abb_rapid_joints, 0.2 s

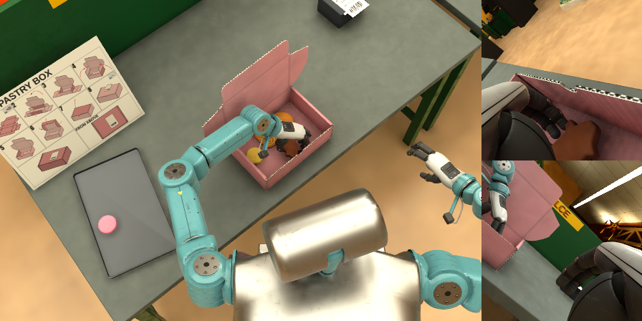R joints -36 78 17 124 152 -4 -87, 447 -298 130, 46 33 -82, 67 47 57, 60, tips 15 9 124, 21 84 125, 5 84 125. L joints 75 24 -82 73 91 -50 -35, 554 44 29, -1 0 -100, -26 97 0, 48, tips 15 -14 124, 21 -77 125, 4 -76 125. Torso joints 267. Base. Camera -154 96 1527, 40 6 -91, 1 -100 -6
T_ROB_R: MoveAbsJ [-35.8,78.1,17.1,123.9,152.5,-3.5,-87.3], vmax, fine, tool0;
T_ROB_R: g_MoveTo 60.2;
T_ROB_R: Set_thumb [15.2,9.0,124.5];
T_ROB_R: Set_index [21.1,84.3,125.3];
T_ROB_R: Set_middle [4.5,84.1,125.0];
T_ROB_L: MoveAbsJ [75.4,24.1,-81.8,72.8,90.7,-49.8,-35.3], vmax, fine, tool0;
T_ROB_L: g_MoveTo 48.1;
T_ROB_L: Set_thumb [15.2,-13.5,124.2];
T_ROB_L: Set_index [21.3,-76.8,125.4];
T_ROB_L: Set_middle [4.1,-76.4,125.2];
Set_torso [267.3];
Set_base [0.0,0.0,0.0];

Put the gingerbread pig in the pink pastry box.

T_ROB_R: MoveAbsJ [-35.7,78.1,17.0,123.9,152.5,-3.5,-87.3], vmax, fine, tool0;
T_ROB_R: g_MoveTo 60.5;
T_ROB_R: Set_thumb [15.4,9.1,124.4];
T_ROB_R: Set_index [21.3,83.9,125.3];
T_ROB_R: Set_middle [4.5,83.9,125.1];
T_ROB_L: MoveAbsJ [74.1,23.7,-81.8,71.7,90.3,-48.8,-36.6], vmax, fine, tool0;
T_ROB_L: g_MoveTo 33.2;
T_ROB_L: Set_thumb [16.0,-27.4,122.4];
T_ROB_L: Set_index [21.1,-67.7,124.3];
T_ROB_L: Set_middle [4.1,-71.2,124.1];
